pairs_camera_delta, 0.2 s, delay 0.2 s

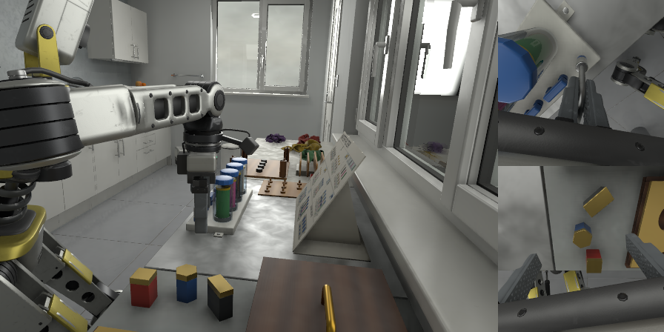R -86 87 631, -3 97 24, 7 24 -97, 110. L -151 64 971, -3 97 24, -93 6 -37, 8. Base. Camera 420, 3 -97 -24

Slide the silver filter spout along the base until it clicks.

L: position x=-2 y=+0 z=-2 rotation rx=+1.2 ry=-42.1 rz=-10.5 grip=-8
